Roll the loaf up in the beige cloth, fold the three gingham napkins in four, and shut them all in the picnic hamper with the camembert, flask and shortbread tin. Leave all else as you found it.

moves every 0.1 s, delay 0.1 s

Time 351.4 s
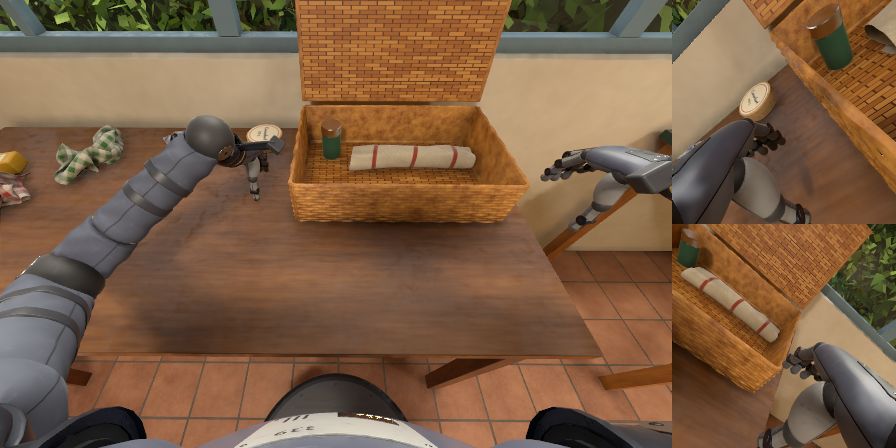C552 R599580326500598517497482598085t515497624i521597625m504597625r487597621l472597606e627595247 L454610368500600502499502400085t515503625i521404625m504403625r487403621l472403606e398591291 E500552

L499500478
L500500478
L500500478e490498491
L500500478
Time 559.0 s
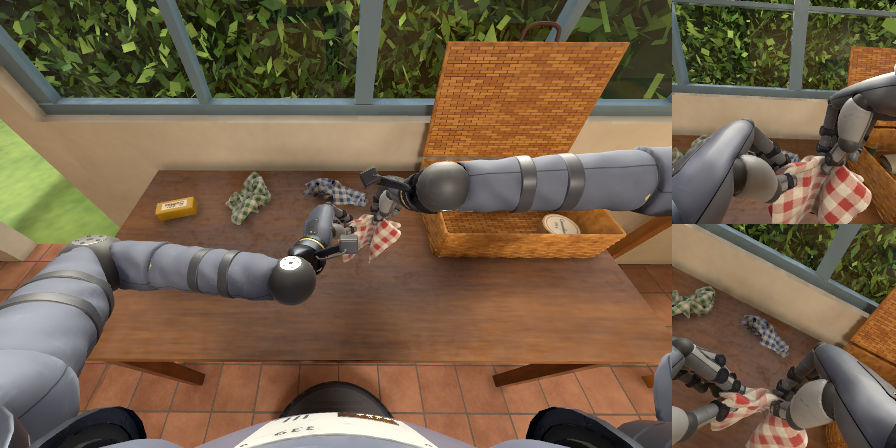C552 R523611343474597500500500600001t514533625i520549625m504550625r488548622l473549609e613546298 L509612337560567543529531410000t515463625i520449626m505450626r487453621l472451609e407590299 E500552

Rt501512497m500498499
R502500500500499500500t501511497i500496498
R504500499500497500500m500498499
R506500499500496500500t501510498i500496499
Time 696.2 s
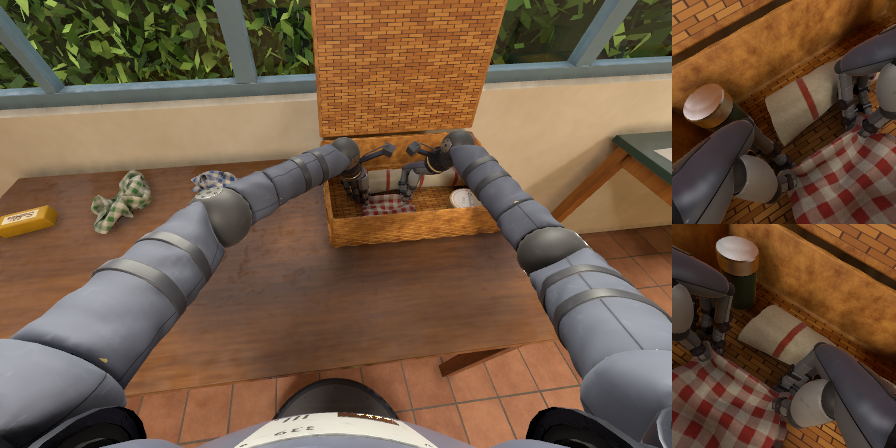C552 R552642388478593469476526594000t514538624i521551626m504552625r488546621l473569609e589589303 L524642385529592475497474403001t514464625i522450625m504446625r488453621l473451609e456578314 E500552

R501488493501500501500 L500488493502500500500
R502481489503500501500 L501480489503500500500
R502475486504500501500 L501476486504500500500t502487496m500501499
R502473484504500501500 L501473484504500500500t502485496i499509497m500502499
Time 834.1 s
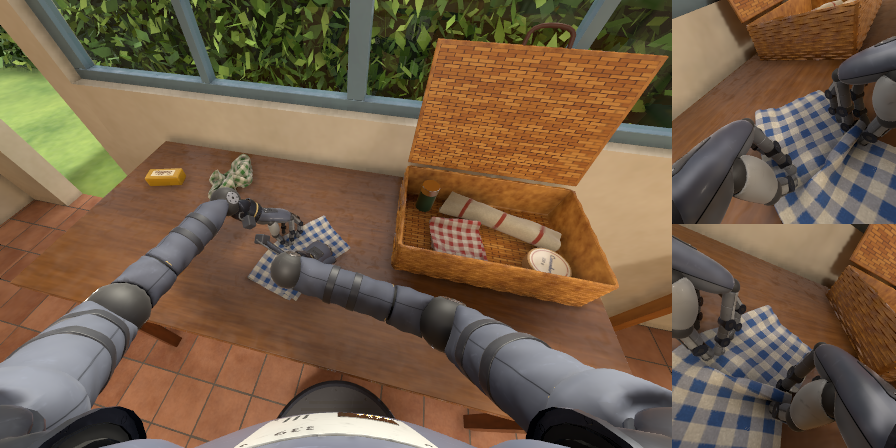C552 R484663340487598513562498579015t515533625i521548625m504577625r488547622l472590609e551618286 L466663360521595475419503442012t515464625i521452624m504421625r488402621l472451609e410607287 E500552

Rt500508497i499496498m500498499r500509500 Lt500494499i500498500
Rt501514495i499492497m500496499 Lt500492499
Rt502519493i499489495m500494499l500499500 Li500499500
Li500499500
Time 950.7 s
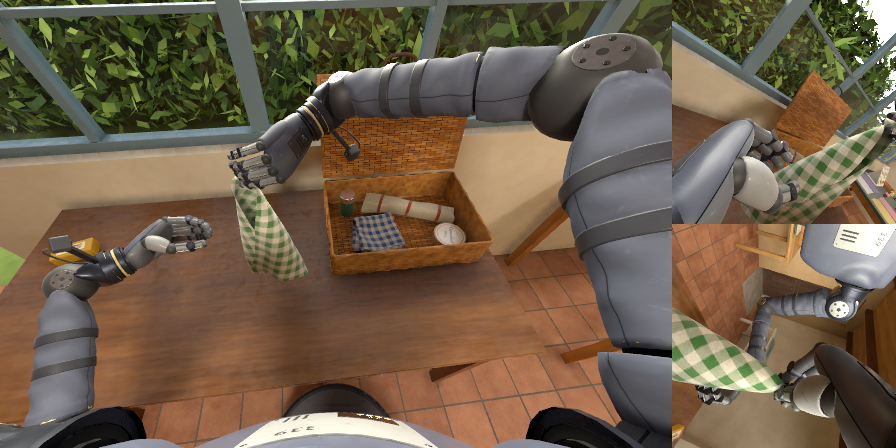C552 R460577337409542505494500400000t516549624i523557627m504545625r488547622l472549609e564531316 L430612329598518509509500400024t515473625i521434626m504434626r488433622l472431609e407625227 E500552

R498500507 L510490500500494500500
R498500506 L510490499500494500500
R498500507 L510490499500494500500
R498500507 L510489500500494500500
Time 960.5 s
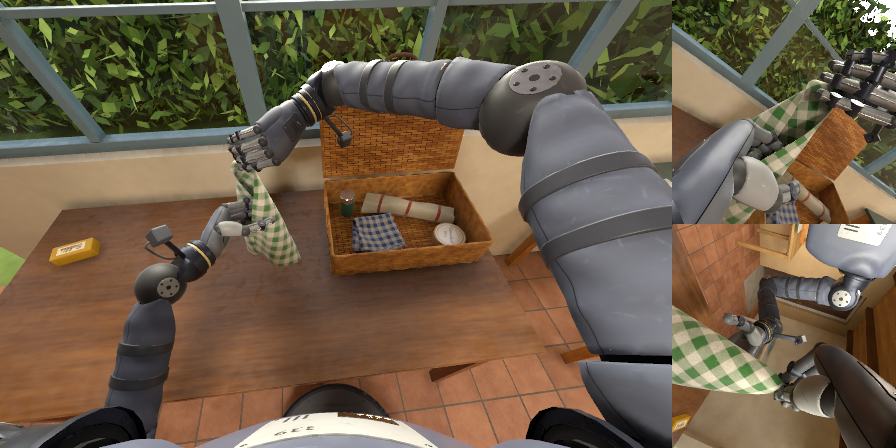C552 R457577348409542505494500400000t516549624i523557627m504545625r488547622l472549609e554537317 L464605338591517538538500408024t515473625i521434626m504434626r488433622l472431609e422630224 E500552

L498513498
L497513498
L497513498500501500500
L498513498
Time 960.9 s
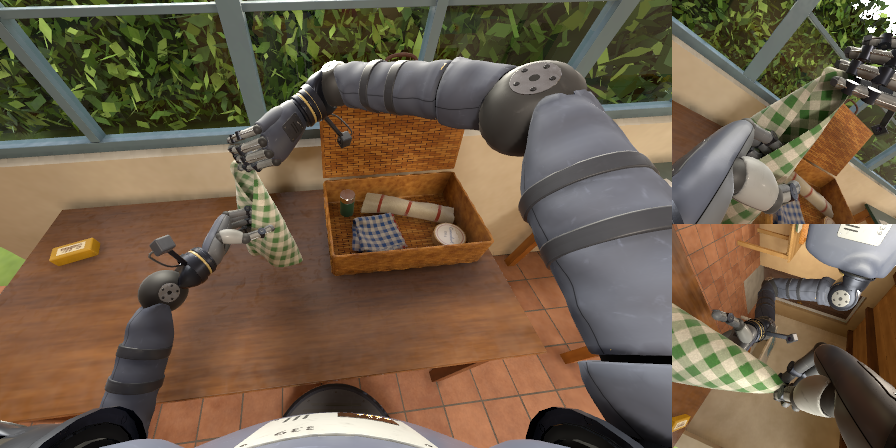C552 R457577348409542505494500400000t516549624i523557627m504545625r488547622l472549609e554537317 L463611337592517536536500407024t515473625i521434626m504434626r488433622l472431609e419629221 E500552

L497513498500501500500
L497513498500501500500
L497513498500502500500
L497513498
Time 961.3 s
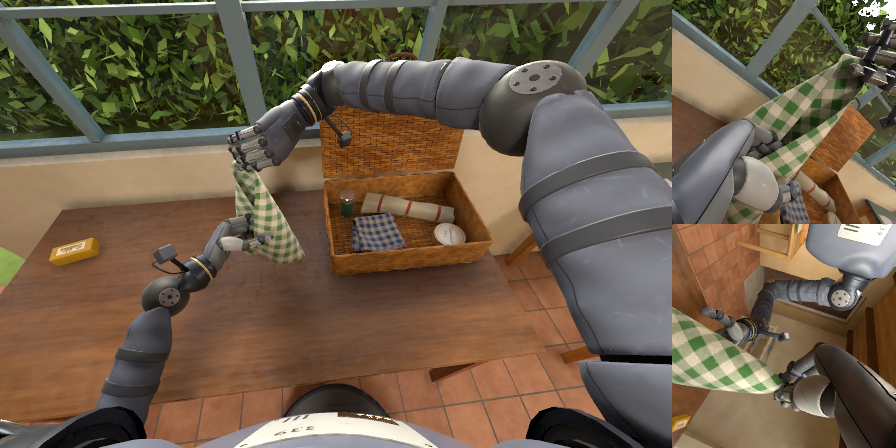C552 R457577348409542505494500400000t516549624i523557627m504545625r488547622l472549609e554537317 L461617336592517534535500406024t515473625i521434626m504434626r488433622l472431609e416627219 E500552

L497513498500501500500
L497513497500501500500
L496513497
L496513498500501500500
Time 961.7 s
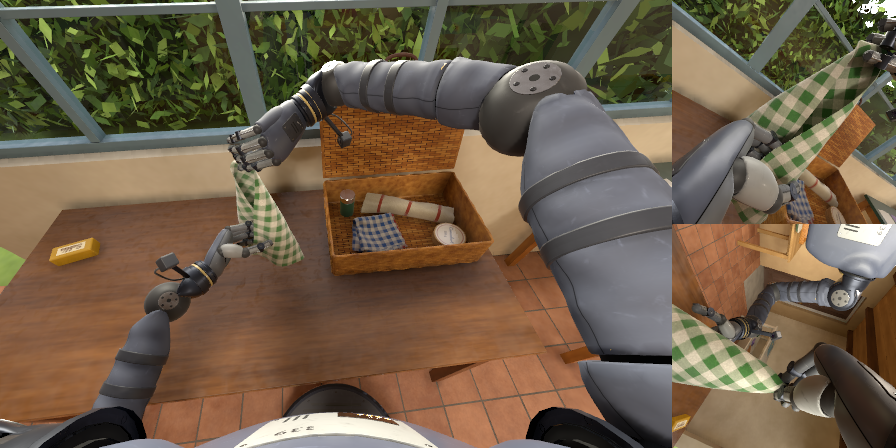C552 R457577348409542505494500400000t516549624i523557627m504545625r488547622l472549609e554537317 L460622335593517533533501406024t515473625i521434626m504434626r488433622l472431609e413626218 E500552

L497510499
L498507499
L500504499
hold
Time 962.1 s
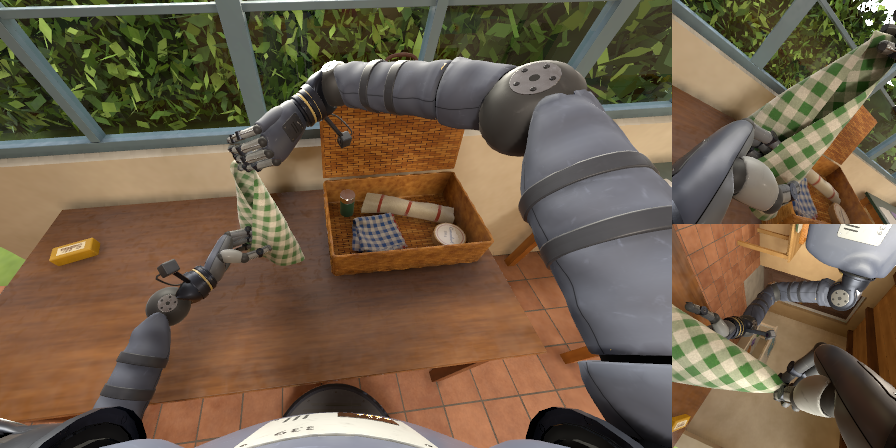C552 R457577348409542505494500400000t516549624i523557627m504545625r488547622l472549609e554537317 L459626334593517532532500405024t515473625i521434626m504434626r488433622l472431609e413625217 E500552

hold
hold
hold
hold
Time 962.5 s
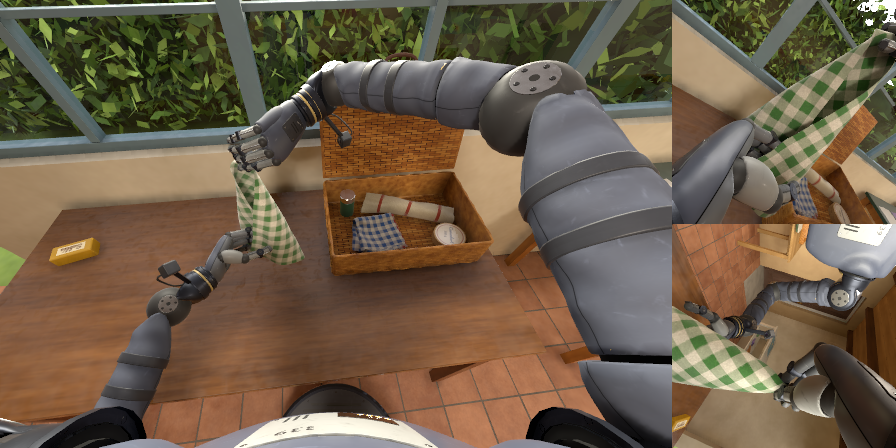C552 R457577348409542505494500400000t516549624i523557627m504545625r488547622l472549609e554537317 L459627334593517532532500405024t515473625i521434626m504434626r488433622l472431609e413625217 E500552

hold
hold
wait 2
L498501500
L497503500
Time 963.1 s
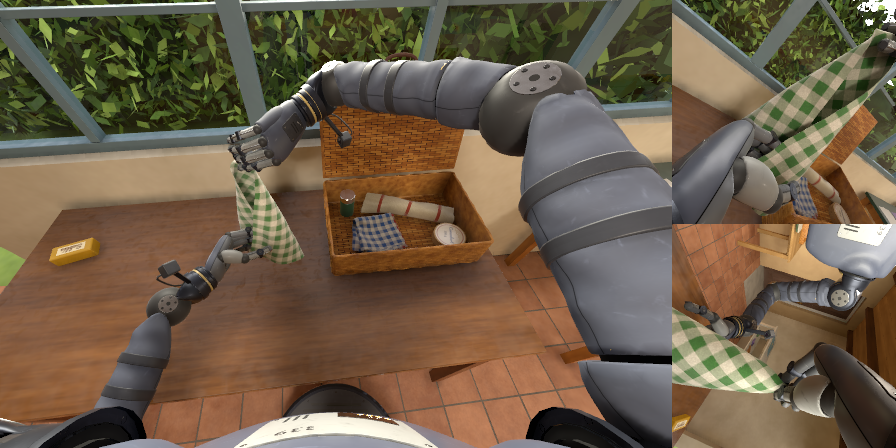C552 R457577348409542505494500400000t516549624i523557627m504545625r488547622l472549609e554537317 L459627334593517532532500405024t515473625i521434626m504434626r488433622l472431609e413625217 E500552

L496504499
L494505499
L494506499
L494506499500501500500
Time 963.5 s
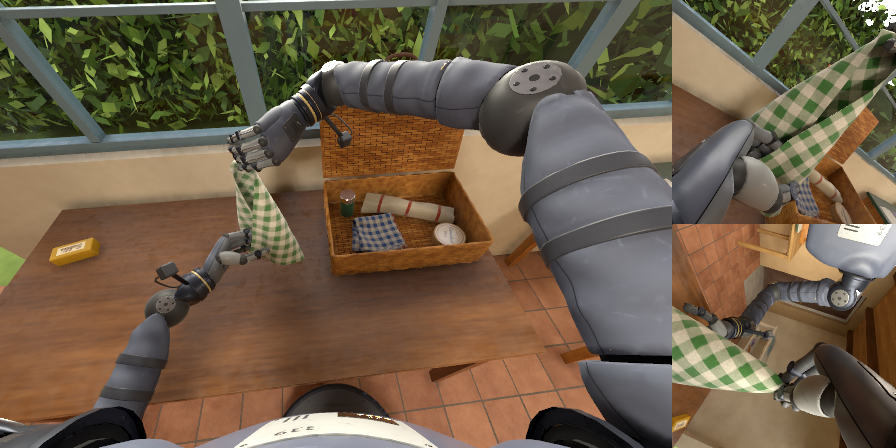C552 R457577348409542505494500400000t516549624i523557627m504545625r488547622l472549609e554537317 L457628334593517532532500405024t515473625i521434626m504434626r488433622l472431609e413625216 E500552

L494506500
L494506500
L494506500
L494506499
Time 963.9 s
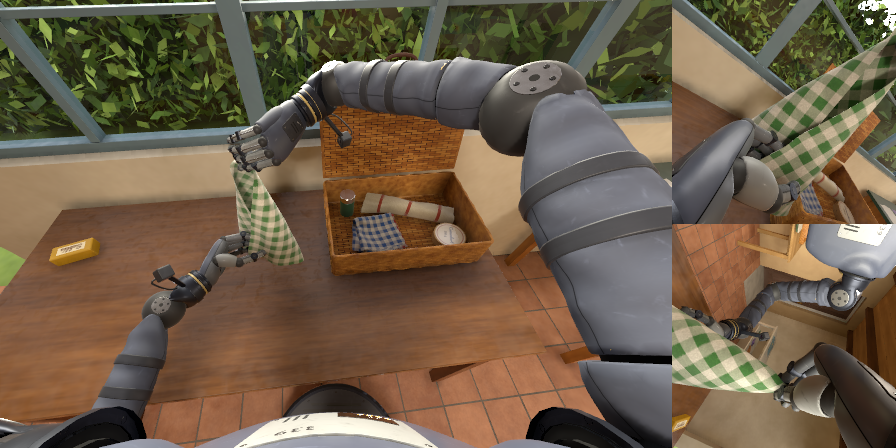C552 R457577348409542505494500400000t516549624i523557627m504545625r488547622l472549609e554537317 L455631334594517531531500405024t515473625i521434626m504434626r488433622l472431609e413625216 E500552

L495504499
L497503499
L498502500
hold
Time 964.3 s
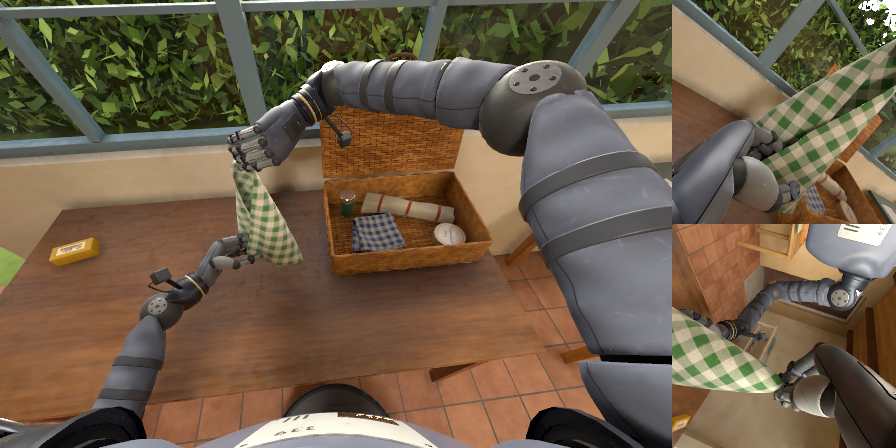C552 R457577348409542505494500400000t516549624i523557627m504545625r488547622l472549609e554537317 L452633334594517531531500405024t515473625i521434626m504434626r488433622l472431609e414626216 E500552

hold
hold
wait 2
L499501500
L498503499
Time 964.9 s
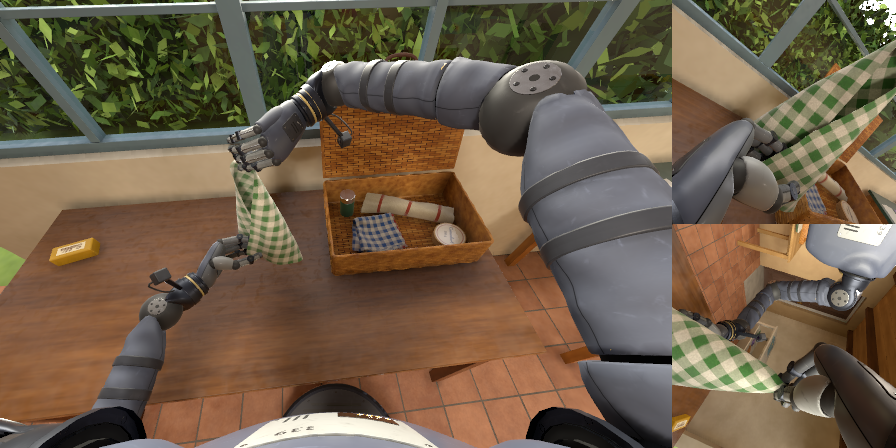C552 R457577348409542505494500400000t516549624i523557627m504545625r488547622l472549609e554537317 L452633334594517531531500405024t515473625i521434626m504434626r488433622l472431609e414626216 E500552

L497504499
L496505499
L495506499
L495507499
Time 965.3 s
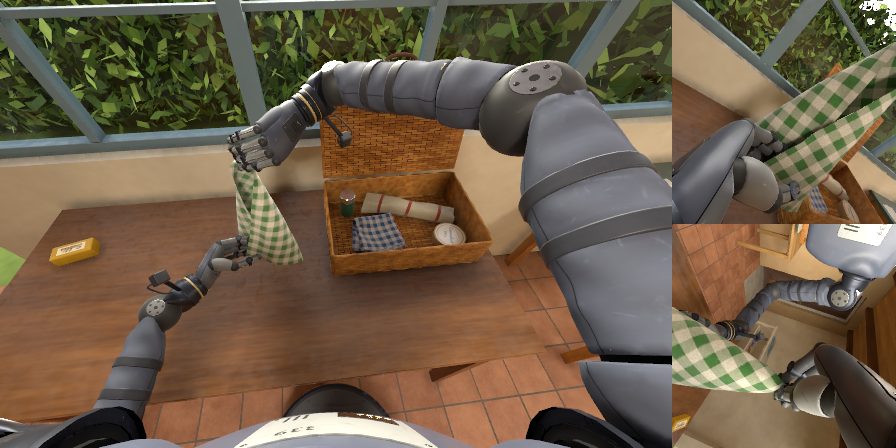C552 R457577348409542505494500400000t516549624i523557627m504545625r488547622l472549609e554537317 L451635334594517531531501405024t515473625i521434626m504434626r488433622l472431609e415626216 E500552

L495507499
L495506499
L495506499
L495506499
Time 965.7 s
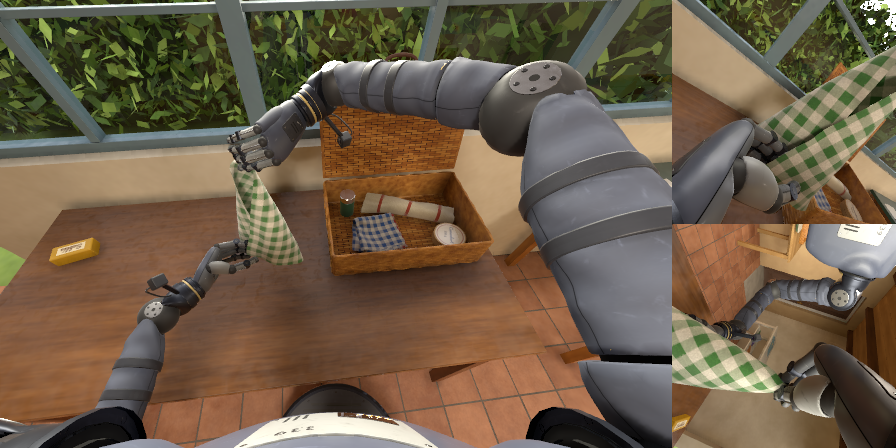C552 R457577348409542505494500400000t516549624i523557627m504545625r488547622l472549609e554537317 L449637333594517531531500405024t515473625i521434626m504434626r488433622l472431609e416626216 E500552

L496505500
L498504500
L499502500
hold
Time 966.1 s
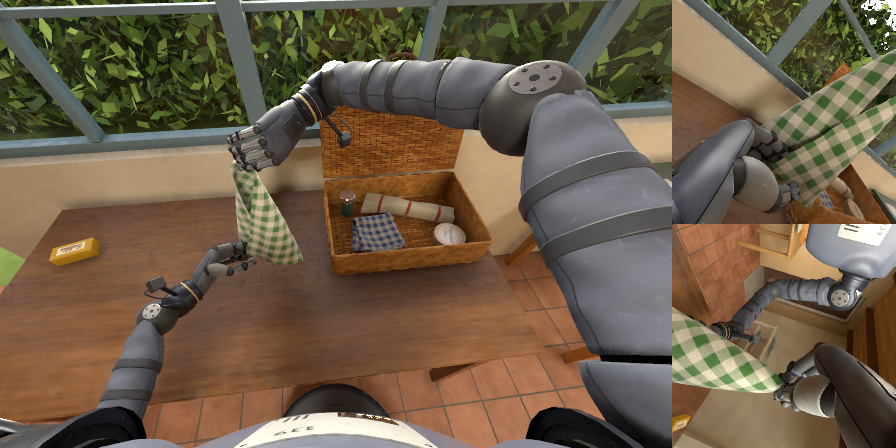C552 R457577348409542505494500400000t516549624i523557627m504545625r488547622l472549609e554537317 L447640333594517531531500405024t515473625i521434626m504434626r488433622l472431609e416627216 E500552

hold
hold
hold
hold
hold
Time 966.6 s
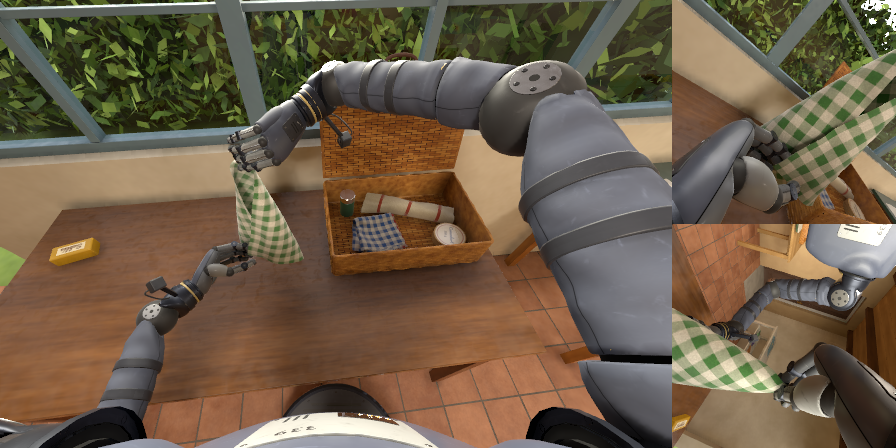C552 R457577348409542505494500400000t516549624i523557627m504545625r488547622l472549609e554537317 L447640333594517531531500405024t515473625i521434626m504434626r488433622l472431609e416627216 E500552

hold
L502500500
L503500501
L504499501
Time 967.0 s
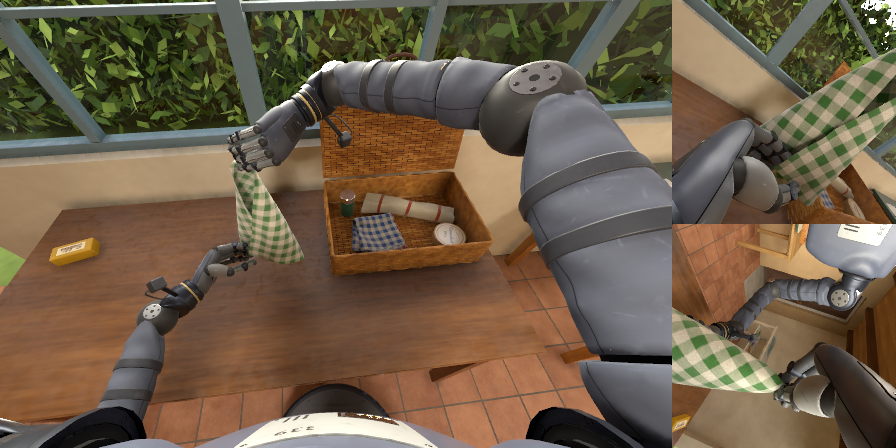C552 R457577348409542505494500400000t516549624i523557627m504545625r488547622l472549609e554537317 L447640333594517531531500405024t515473625i521434626m504434626r488433622l472431609e416627216 E500552

L504499501
hold
hold
hold
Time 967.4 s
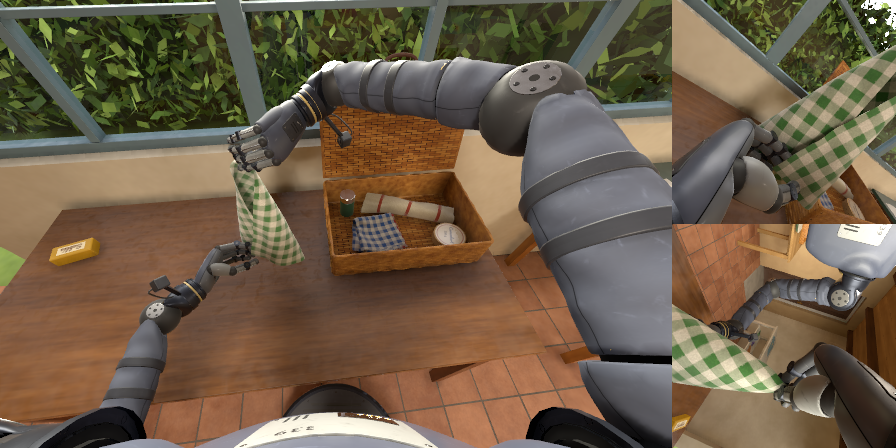C552 R457577348409542505494500400000t516549624i523557627m504545625r488547622l472549609e554537317 L448640334594517531531500405024t515473625i521434626m504434626r488433622l472431609e417627217 E500552

hold
Lt500498500i500502500m500502500r500501500l500501500
Lt500494500i500507500m500506500r500506500l500505500
L500500501l500505500
Lt500495500i500507500m500506500r500506500l500506500
L500500502t500495500i500507500m500506500r500506500l500506500
Lt500495500i500507500m500506500r500506500l500506500
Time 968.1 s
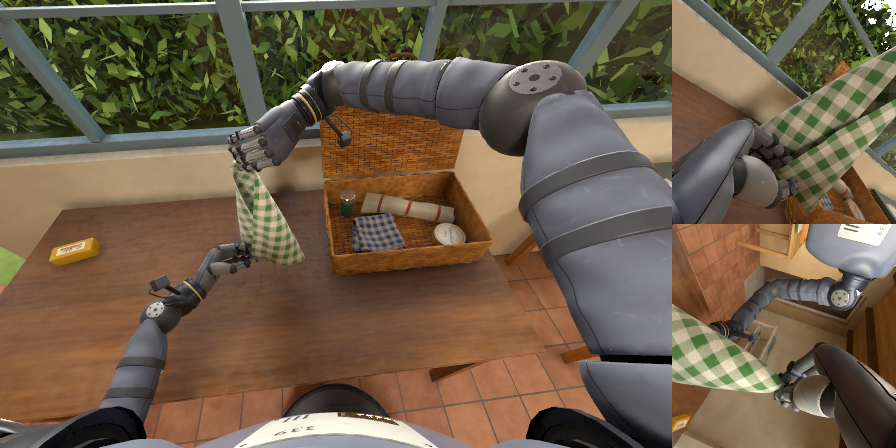C552 R457577348409542505494500400000t516549624i523557627m504545625r488547622l472549609e554537317 L448640334594517531531500405012t515467625i521441626m504440626r488439622l472437609e417627217 E500552

L499500501t500495500i500508499m500506499r500506500l500506500
L499500501t500495499i500508498m500506499r500506500l500506500
Lt500495500m500506500r500506500l501506500
Lt500494500m500505500r500506499l501506500
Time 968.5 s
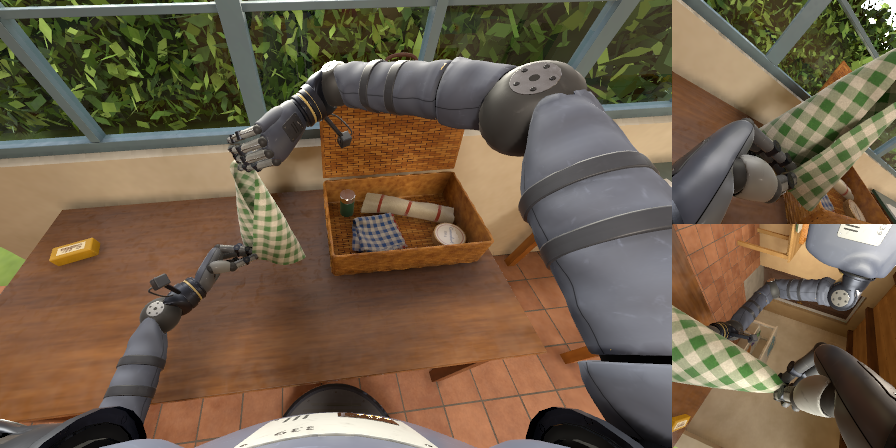C552 R457577348409542505494500400000t516549624i523557627m504545625r488547622l472549609e554537317 L448640335594517531531500405000t515462625i521449626m504448625r487447622l472445610e417627217 E500552

Lt500493500m500504500
Lt500493499
Lt501489496i499506498m500504498r500501500
Lt501482493i499510496m501506497
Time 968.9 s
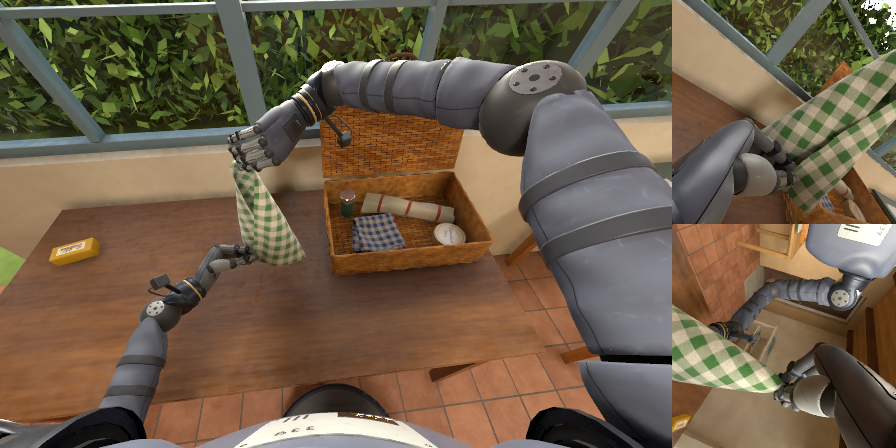C552 R457577348409542505494500400000t516549624i523557627m504545625r488547622l472549609e554537317 L448640335594517531531500405000t515461626i521449626m504451626r487453621l473450610e417627218 E500552

Lt502476489i498514494m501507496
hold
hold
Lt503478491
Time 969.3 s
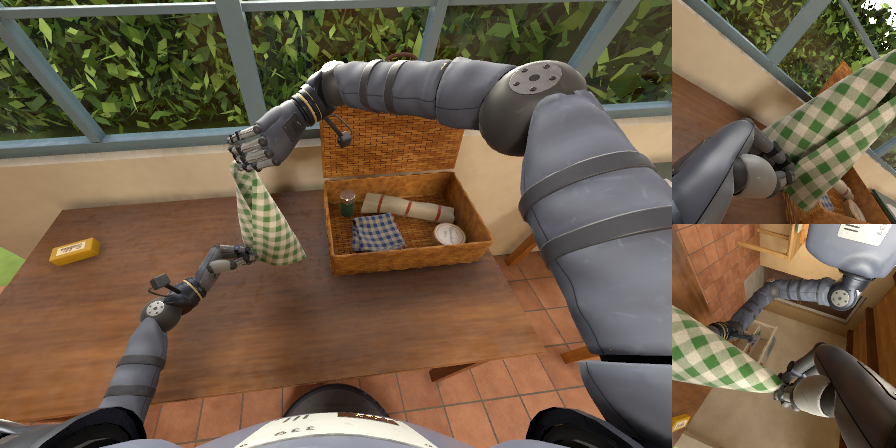C552 R457577348409542505494500400000t516549624i523557627m504545625r488547622l472549609e554537317 L448640335594517531531500405000t514458625i520449626m504453625r487453621l473450610e417627218 E500552

hold
hold
hold
hold
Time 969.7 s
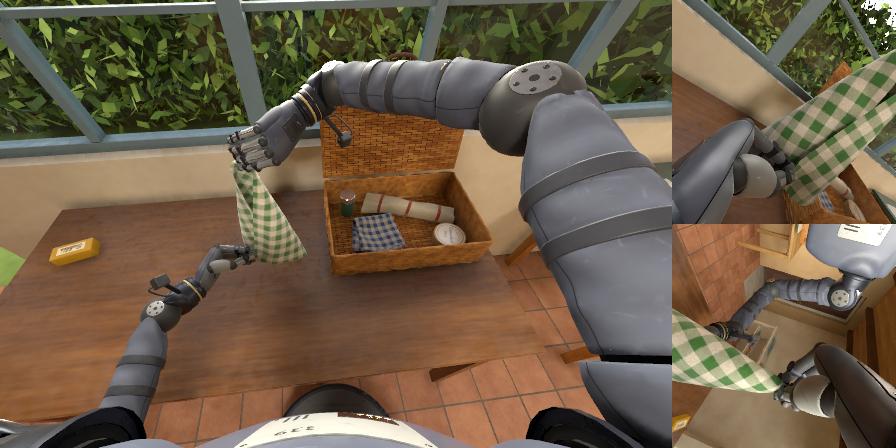C552 R457577348409542505494500400000t516549624i523557627m504545625r488547622l472549609e554537317 L448640335594517531531500405000t514457624i519449626m504453625r487453621l473450610e417627218 E500552

hold
hold
hold
B500500507
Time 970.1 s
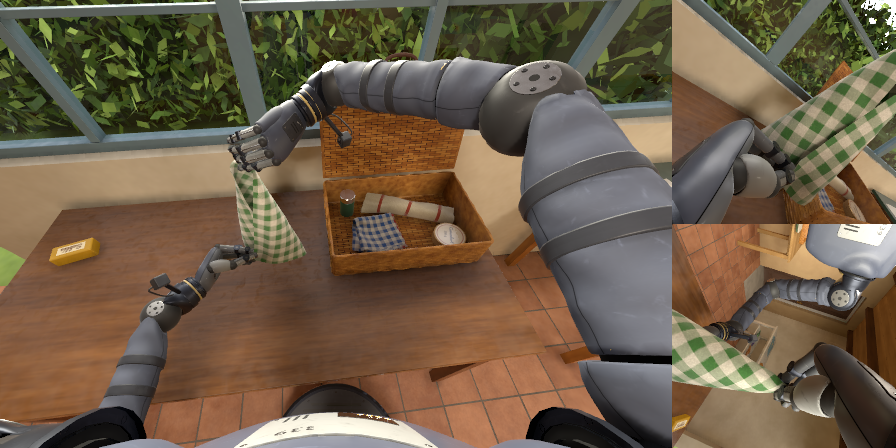C552 R457577348409542505494500400000t516549624i523557627m504545625r488547622l472549609e554537317 L448640335594517531531500405000t514457624i519449626m504453625r487453621l473450610e417627218 E500552

B500500522
R499500499 L499500499 B500500540
R497500499 B500500554
R496500499 L497500499500499500500 B500500563
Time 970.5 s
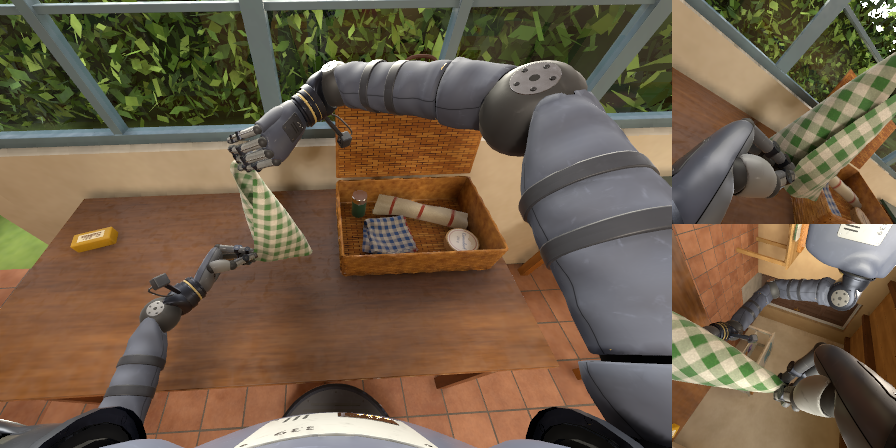C552 R457577348409542505494500400000t516549624i523557627m504545625r488547622l472549609e555537316 L447640334594517531531500405000t514457624i519449626m504453625r487453621l473450610e416627219 E500552

B500500566
B500500564
B500500557
B500500545
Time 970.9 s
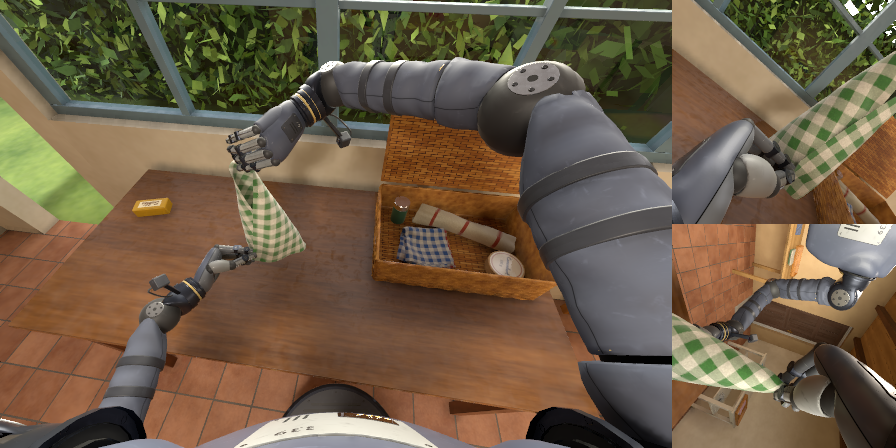C552 R457577348409542505494500400000t516549624i523557627m504545625r488547622l472549609e556537316 L448640334593517532532500405000t514457624i519449626m504453625r487453621l473450610e417627219 E500552

B500500529
R502499500 L502500500
R503499500 L503500501500501500500
hold
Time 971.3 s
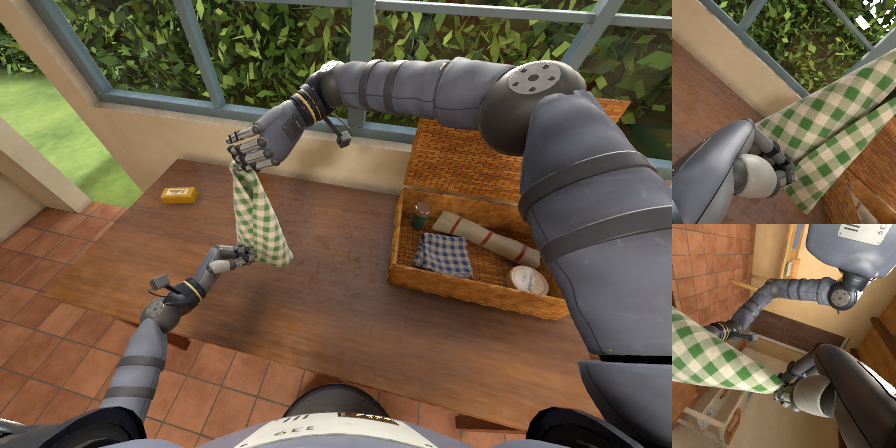C552 R457577348410542505494500400000t516549624i523557627m504545625r488547622l472549609e554537317 L448640334593517532532500405000t514458624i519449626m504453625r487453621l473450610e417627217 E500552

R502500500
hold
hold
hold
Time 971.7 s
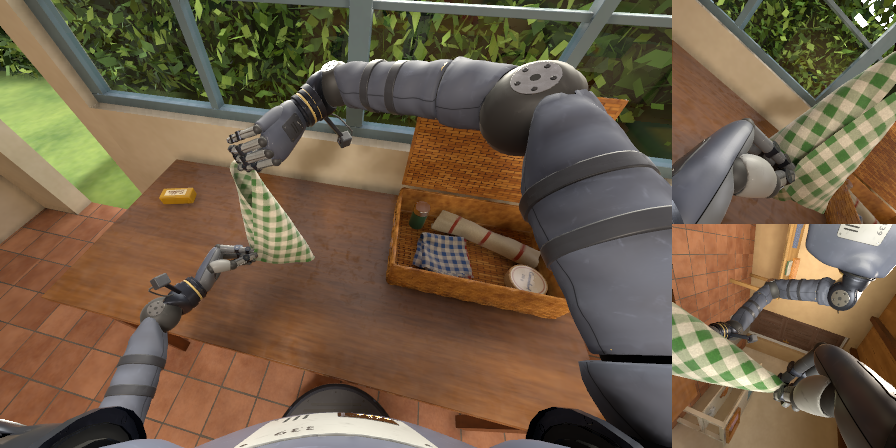C552 R457577348409542505494500400000t516549624i523557627m504545625r488547622l472549609e554537317 L448640335594517531531500405000t514458624i519449626m504453625r487453621l473450610e416627218 E500552

hold
hold
hold
R501500500500502500500 L500499499
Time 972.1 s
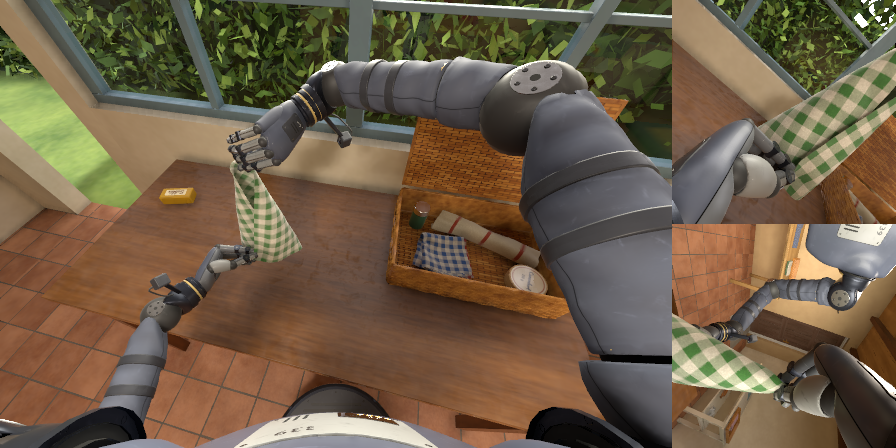C552 R457577348409542505494500400000t516549624i523557627m504545625r488547622l472549609e554537317 L448640335594517531531500405000t514458624i519449626m504453625r487453621l473450610e416627218 E500552

R503500500499504500500 L499499497500501501500
R505500501499506499500 L499498496501501502500
R505501501499507499500 L499497496
R506502501498507499500 L499497496501501501500
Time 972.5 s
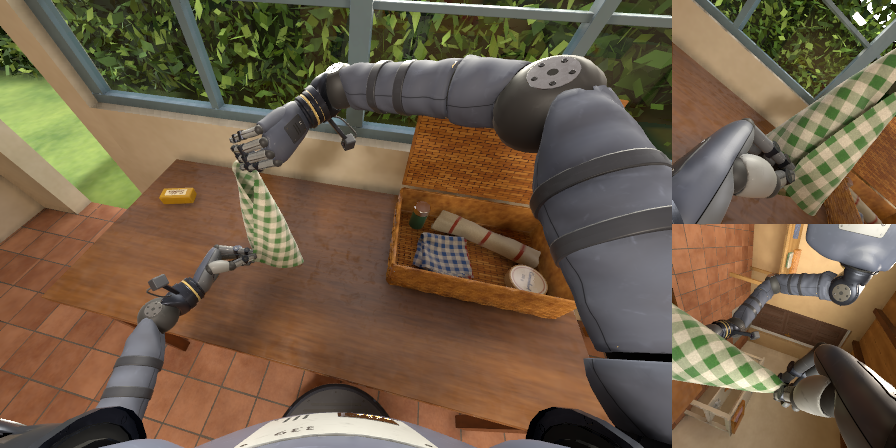C552 R458577349410543511487499401000t516549624i523557627m504545625r488547622l472549609e558536317 L448639333594518530531502405000t514458624i519449626m504453625r487453621l473450610e416627217 E500552

R506502501498507500500 L499497496501502502500
R506501502499508500500 L498497496
R505501502498509499500 L498497495501501502500
R506501501498510499500 L498496494501501502500
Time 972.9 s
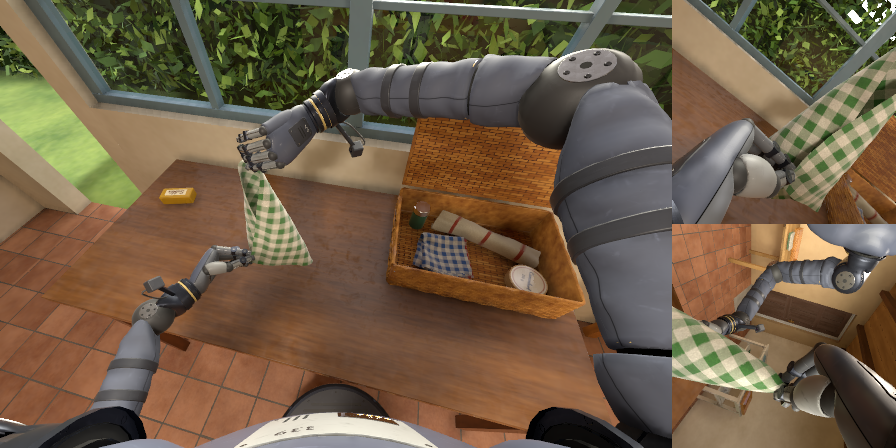C552 R461578350412544520476497403000t516549624i523557627m504545625r488547622l472549609e564534316 L447638332594520529529503404000t514457624i519449626m504453625r487453621l473450610e415626216 E500552

R507502501498510499500 L498495494501502502500
R508502501498510499500 L499494495501502502500
R507502502498511499500 L499494495501501502500
R507501503498511499500 L498494495501501503500
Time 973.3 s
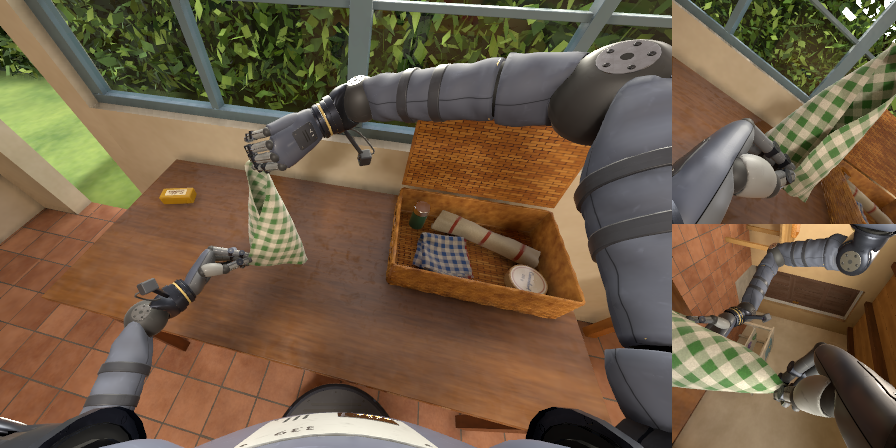C552 R464579351417546532461494408000t517549624i523557627m504545625r488547622l472549609e571532315 L446636329594523527526506404000t514457624i519449626m504453625r487453621l473450610e413625214 E500552

R508501502497511499500 L498494495501502503500
R508502502497512499500 L499493495501502502500
R508502502498513499500 L499492494501502502500
R508502503498513499500 L499492495501502503500
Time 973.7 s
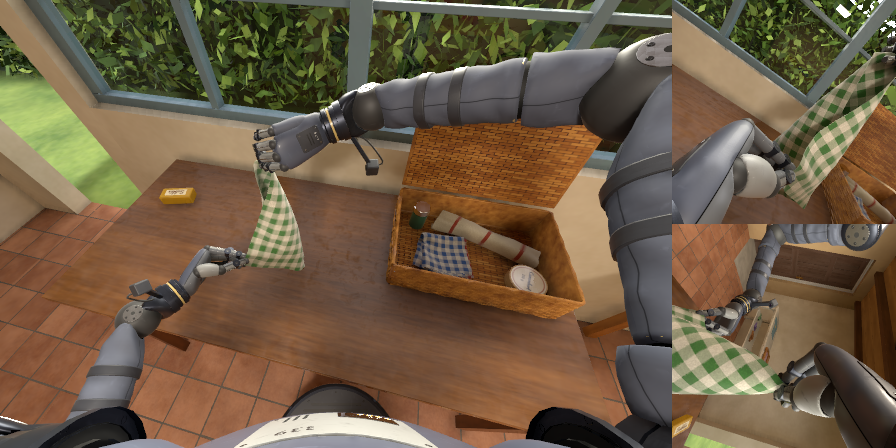C552 R467580353425549544445492417000t517549624i523557627m504545625r488547622l472549609e577530313 L446634327593526525524508403000t514457624i519449626m504453625r487453621l473450610e411623212 E500552

R509502503497513499500 L499491495501502503500
R508503502497513499500 L500491495501502503500
R508502503497514499500 L500491495502502503500
R508502503498514499500 L500490495502502503500
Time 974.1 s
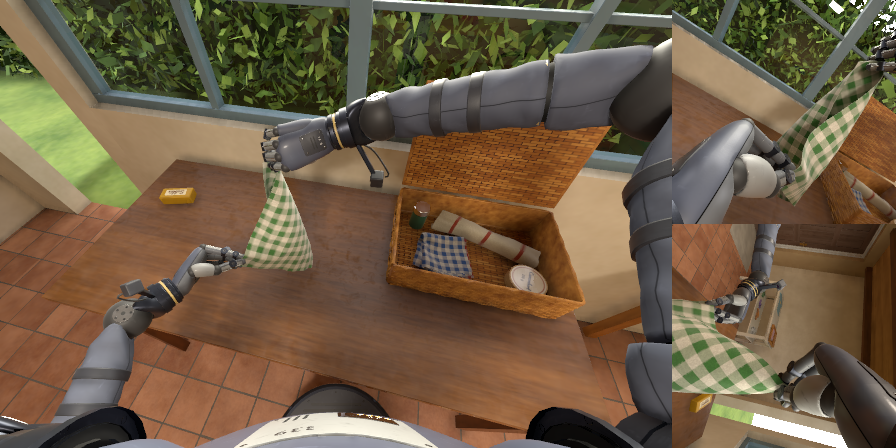C552 R471582354436552556430489429000t517549624i523558627m504545625r488547622l472549609e582528311 L445630325593530523521510403000t514457624i519449626m504453625r487453621l473450610e408621211 E500552

R509502503498514499500 L500489496501502503500
R509502503497514499500 L500489496501502503500
R509502504497514499500 L500489496501502503500
R508503503497514499500 L501488496501502503500
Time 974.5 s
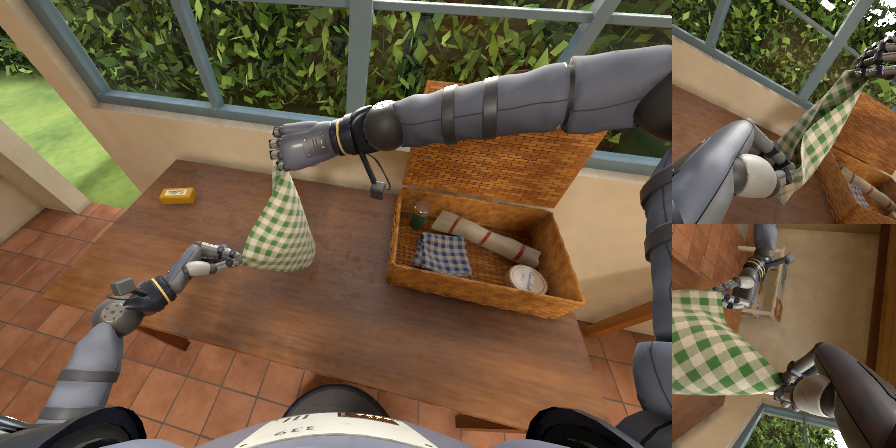C552 R475583357450555566416488446000t517549624i523558627m504545625r488547622l472549609e586527310 L445626323592534521517513402000t514457624i519449626m504453625r487453621l473450610e405619210 E500552

R508502503497514498500 L501488497502502503500
R508502504497515498500 L501487498502502503500
R508502504498515499500 L502487497501502503500
R508503504497514499500 L502487498501502503500
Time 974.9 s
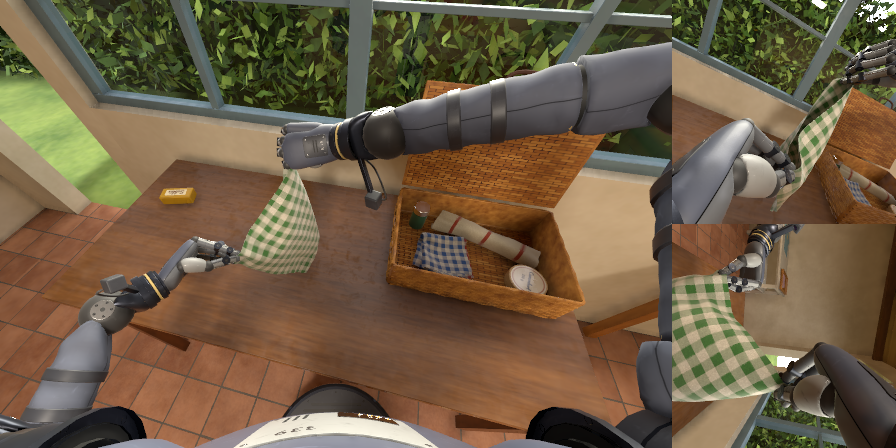C552 R480584358466559573407488466000t517549624i523558627m504545625r488547622l472549609e588526309 L446620322591538519514516402000t514457624i519449626m504453625r487453621l473450610e401617210 E500552

R508502504497514499500e500503501 L502487498502502503500
R508502504497514499500 L503487498502502503500
R509503504498514499500 L503486498501503503500
R508502504498514498500 L503486499501502503500
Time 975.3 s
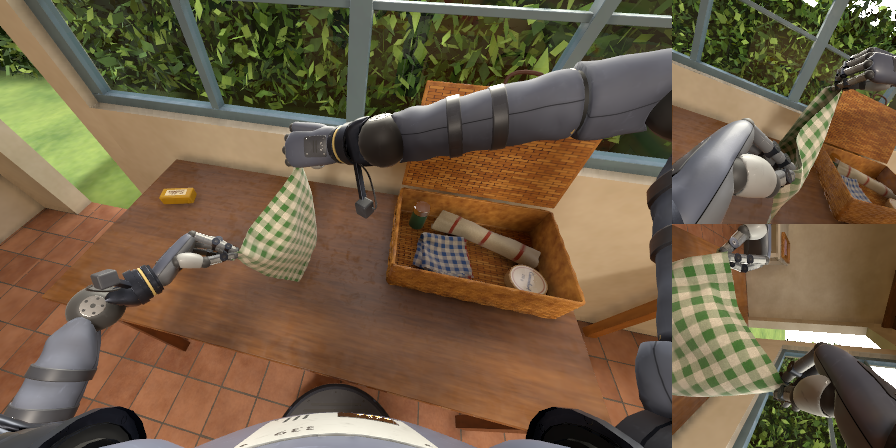C552 R484585361483563576401489487000t517549624i523558627m504545625r488547622l472549609e588527309 L447615320589541517510519402000t514457624i519449626m504453625r487453621l473450610e398614210 E500552

R507502504497514498500 L503486500501502503500
R507502504497514499500 L503487500501502503500
R507502504498513499500 L503486500502502502500
R507502504498513499500 L504486500502502502500
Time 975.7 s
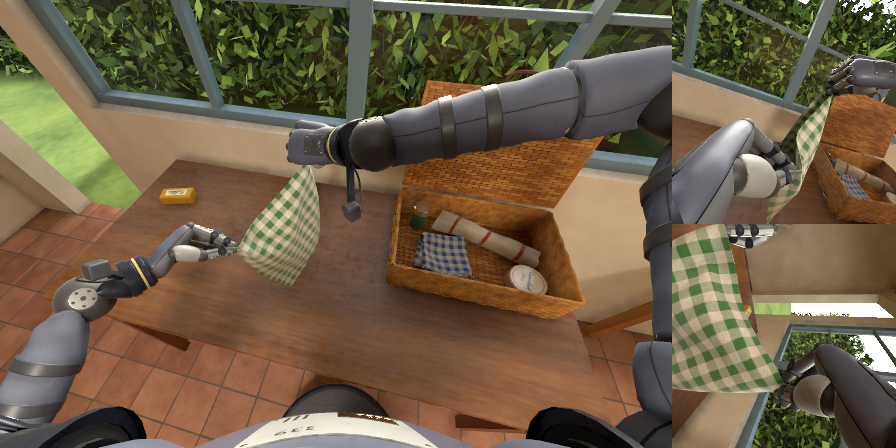C552 R488587362500566575401491508000t517549624i523558627m504545625r488547622l472549609e586527310 L448609320588545515506520402000t514457624i519449626m504453625r487453621l473450610e394612213 E500552

R507502504497513499500 L505486500501502503500
R507502504497512499500e490494501 L505487500501502503500
R507502504498512499500 L504487501501502502500
R507502504498512499500 L504487501501502502500
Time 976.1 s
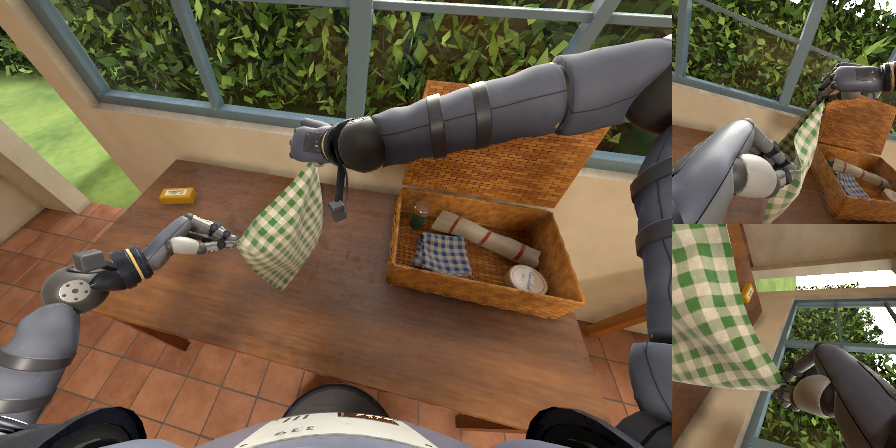C552 R491587364513569571403493524000t517549624i523558627m504545625r488547622l472549609e582526311 L449604320587548513503522403000t514457624i519449626m504453625r487453621l473450610e390610216 E500552

R506502504498511499500 L504488501501501503500
R506501504498510499500 L505488502501501503500
R506501504498510499500 L505488502501501502500
R506502504498510499500 L505489502501502502500
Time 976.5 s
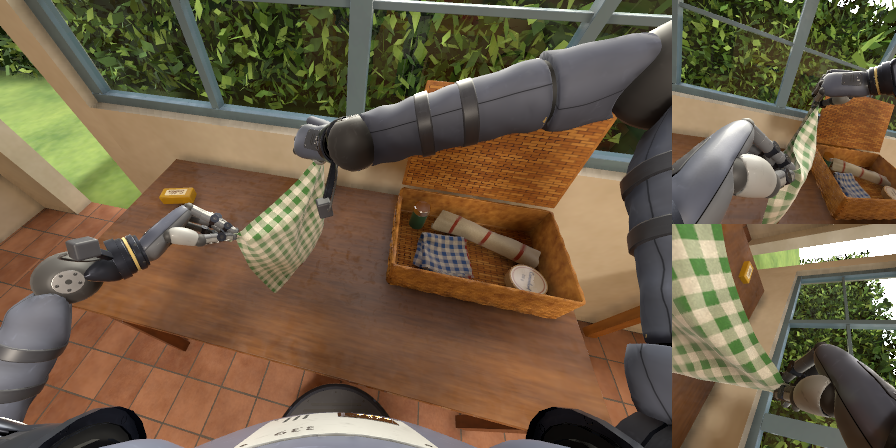C552 R495588366526571565409495542000t517549624i523558627m504545624r488547622l472549609e579525311 L451598321585551512500524403000t514457624i519449626m504453625r487453621l473450610e387608220 E500552

R505502503498510498500 L504489502
R505502503498509499500 L504490502501501502500
R504501503499508499500 L504491501501501502500
R505501503499507499500e491497501 L504491501
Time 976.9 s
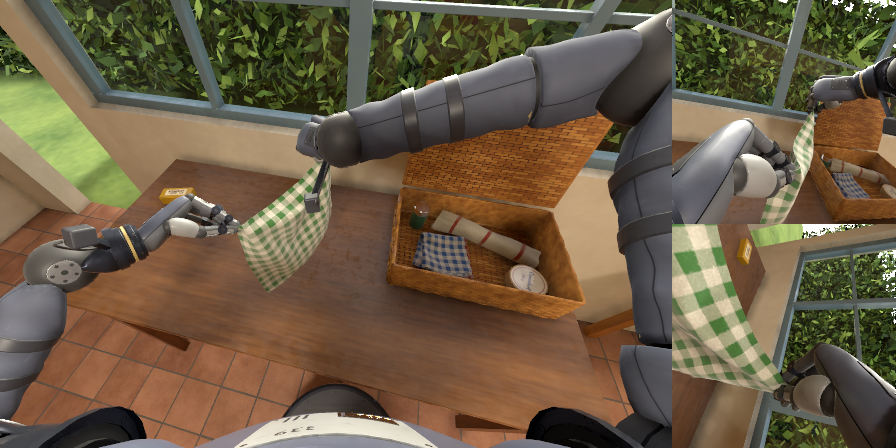C552 R497589367536572559416498554000t517549624i523559627m504545624r488547622l472549609e575524312 L453594322584554511497525403000t514457624i519449626m504453625r487453621l473450610e384606224 E500552

R505501502499507499500 L504492502501501501500
R504501502499506500500 L504493502501501501500
R503501502499505500500 L503494501500501501500
L502496501
